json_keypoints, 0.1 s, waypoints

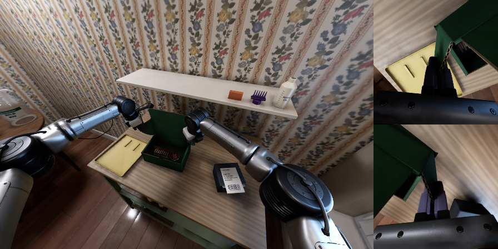R 658 99 172, 26 11 -96, 68 -73 10, 3. L 670 387 172, 24 -14 -96, -74 -66 -9, 3. Base. Camera 242 22 633, 73 19 -65, 26 -97 0
{"right": {"points": [626.8, 85.5, 287.6, 650.0, 107.2, 171.3, 665.4, 90.6, 173.5]}, "left": {"points": [640.2, 403.5, 287.3, 661.2, 379.4, 171.1, 678.0, 394.4, 173.3]}, "base": [0.0, 0.0, 0.000]}

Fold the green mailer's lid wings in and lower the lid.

{"right": {"points": [622.3, 104.9, 288.4, 646.4, 124.8, 171.9, 656.9, 103.0, 172.9]}, "left": {"points": [634.1, 383.7, 290.2, 656.9, 362.3, 173.7, 669.1, 383.1, 174.8]}, "base": [0.8, -0.1, 0.001]}
